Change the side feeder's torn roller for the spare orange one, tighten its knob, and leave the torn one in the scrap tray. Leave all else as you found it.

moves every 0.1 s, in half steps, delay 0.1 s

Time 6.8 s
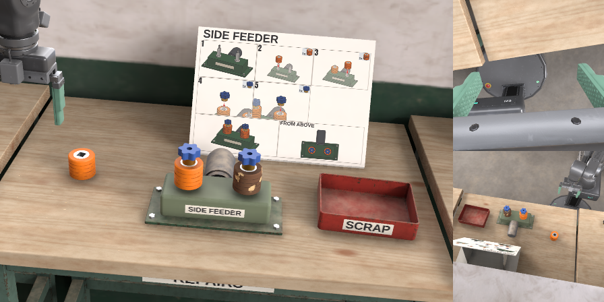C532 R421645506500600500599500487110e373550436

hold
B500497500
B501490500
B502479500
R504500500 B504468501
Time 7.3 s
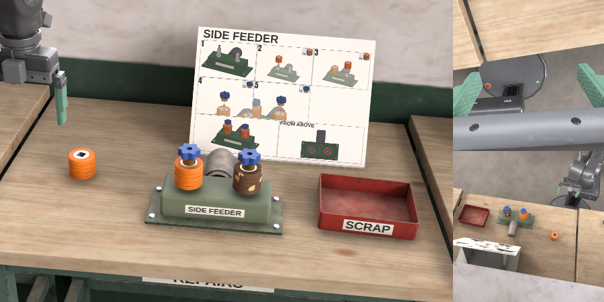C532 R423645506500600500599500487110e375550436

B505459501
B505452501
B505445501
B506439501
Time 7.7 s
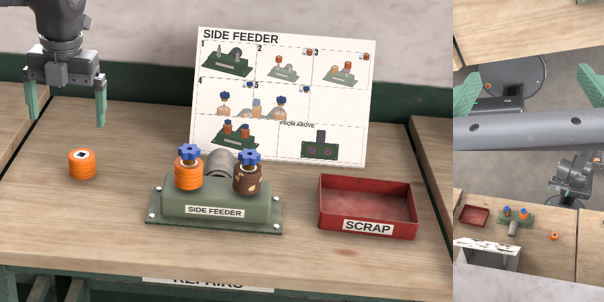C532 R442645506500600500599500488110e392550435

B507435501
B507433501
B507433501
B507435501
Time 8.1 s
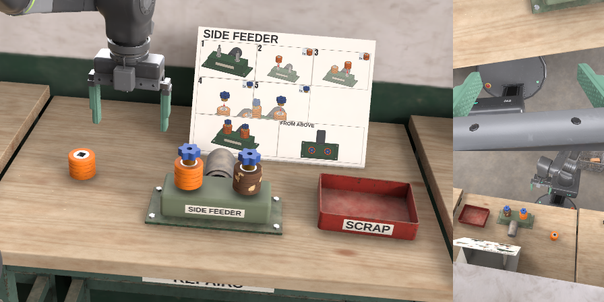C532 R471645505500600500599500488110e419550435

B507437501
B506442501
B505448501
B505456501
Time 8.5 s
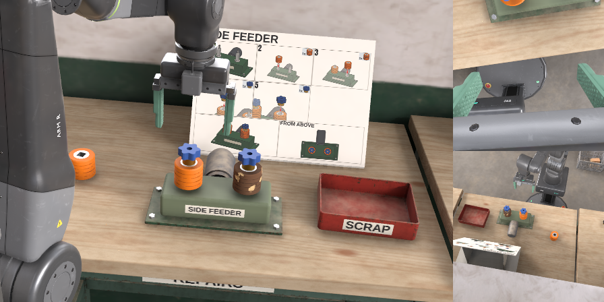C532 R497645505500600500599500488110e447550434

B504464500
B503474500
B502484500
hold
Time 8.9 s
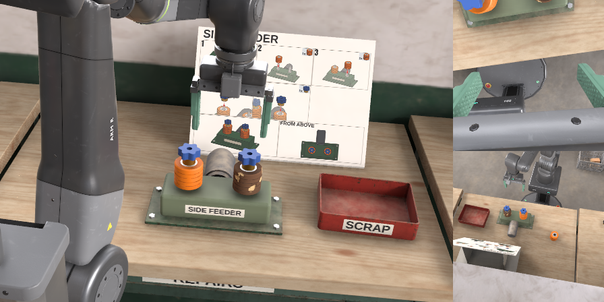C532 R512645505500600500599500488110e463550434

hold
R497498501500506500460 B500500500
R505500510500530500460
R510504523500558500460
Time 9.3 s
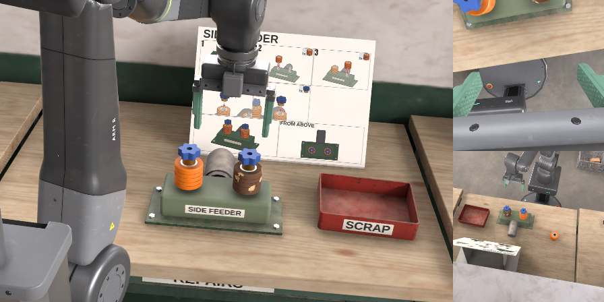C532 R512645506500600500599500484110e465550434

R510506530500576500500
R509506531501582498500
R509506531501586498479
R509506531500590500500
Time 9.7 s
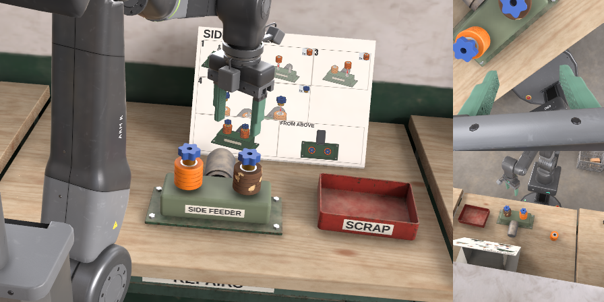C532 R514646512500600500574500433068e467551440

R510508530500594500500
R512508530500596500500
R510510530500596500500
R510512530503598499500
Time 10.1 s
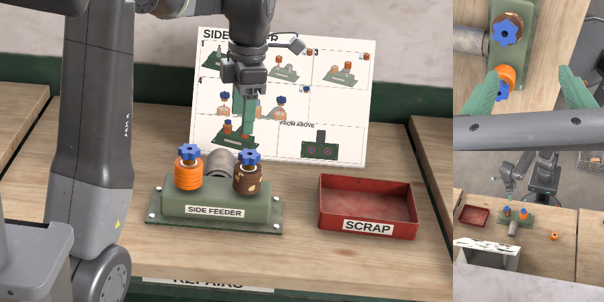C532 R517648519500600499512499401068e470553447

R508514529503598499500
R507516526500596500500
R508522524500594500500
R507524522501592498500
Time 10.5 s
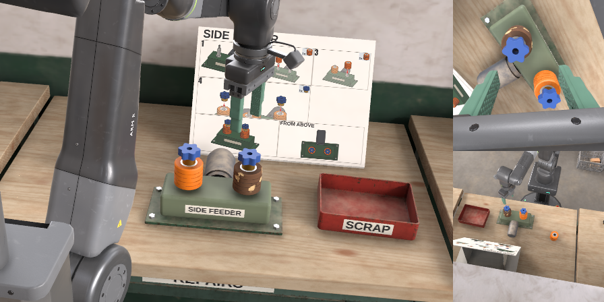C532 R519652526500600499443499418068e473555454

R504526517501588498500
R504528512500584500500
R502526507502580501500
R501522503503570499500
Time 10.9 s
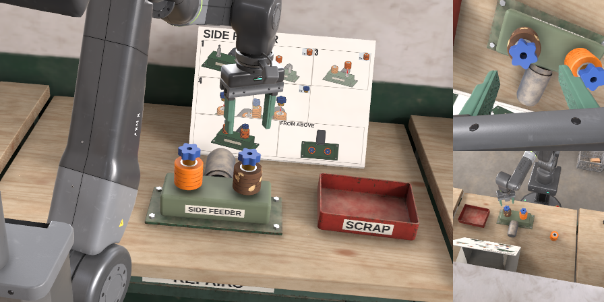C532 R521658529499600499405499470068e475558460

R498512499501542498500
R499502497500516500500
R499498497500502500500
hold
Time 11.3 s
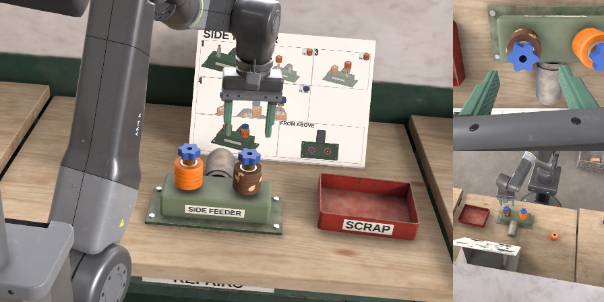C532 R521660530500600500400500497068e475558461

hold
hold
R497498497
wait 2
R499498497
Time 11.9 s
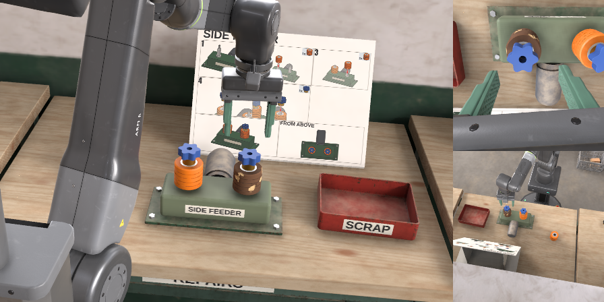C532 R520660529500600500400500496068e475558461

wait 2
R504512495500508500500
R507528494500514500500
R508540495500516500500
R507548494500518500500
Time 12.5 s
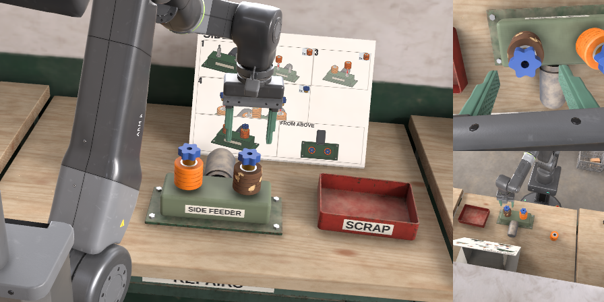C532 R522664529500600500400500503068e476559462

R501550496500520500500
R499542497501520498500
R499532497501518498500
R499522497502514501500
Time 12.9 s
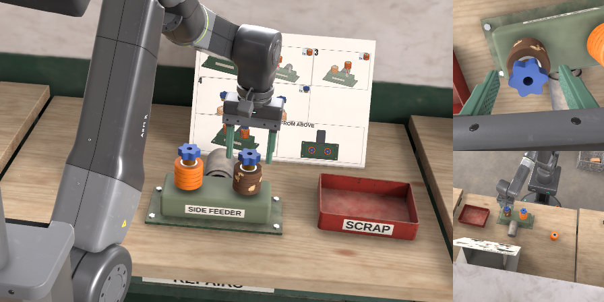C532 R522674528500600499401500517068e479561467

R498512499502508501500
hold
hold
R499498497500500500460
